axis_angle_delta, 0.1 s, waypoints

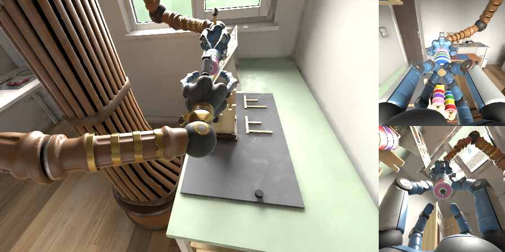R 433 -130 324, 4 100 5, 0 -5 100, 68, tips 0 -43 179, 44 0 179, 0 44 179, -44 0 179. L 440 34 338, -4 -100 -2, -71 1 71, 16, tips 0 17 178, 18 0 179, 0 -18 178, -18 0 179. Base. Camera 470 -690 602, -17 73 -66, 99 13 -11

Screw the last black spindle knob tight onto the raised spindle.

right position: 1.6 -5.5 -2.3; rotation: -0.92 -0.26 0.29 10.7; gripper: 6.8; thumb: 0.0 0.0 0.0; index: 0.1 0.0 0.0; middle: 0.0 0.1 0.0; ring: 0.0 0.0 0.0
left position: 0.0 -0.1 0.0; rotation: 0.04 1.00 0.03 14.8; gripper: 0.1; thumb: 0.0 -1.6 -1.0; index: -2.5 0.2 -1.5; middle: 0.0 2.0 -1.2; ring: 2.3 0.2 -1.4
base: 0.0 -0.1 0.0
